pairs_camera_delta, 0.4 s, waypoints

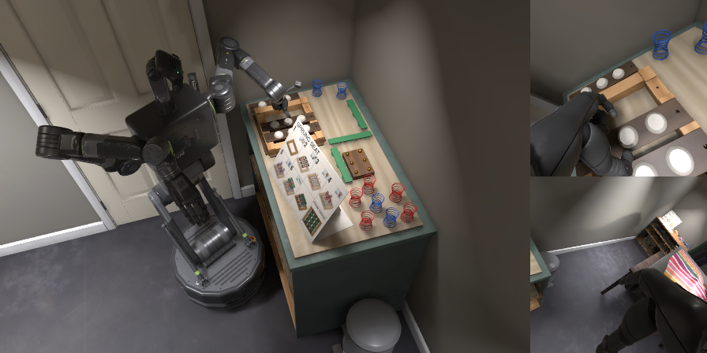R -219 95 1399, 8 61 79, 66 56 -50, 96, tips 15 -12 123, 21 106 124, 4 106 125, -13 107 122, -28 104 102. L 105 -301 2112, 35 68 64, 21 61 -76, 39, tips 15 -10 117, 15 -84 117, 6 -44 70, -10 -41 63, -22 -40 56. Base. Camera 1607, -8 -61 -79

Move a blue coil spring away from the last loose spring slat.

R: position x=+0 y=+0 z=+0 | L: position x=-1 y=-11 z=-14 rotation rx=+0.0 ry=+0.0 rz=+0.0 grip=+1 thumb thumb_x=+0 thumb_y=+1 thumb_z=+0 index index_x=+0 index_y=-1 index_z=+0 middle middle_x=+0 middle_y=+0 middle_z=+4 ring ring_x=+0 ring_y=+0 ring_z=+4 little little_x=+0 little_y=+0 little_z=+2 | base forward=+0 left=+0 turn_left=+0.0
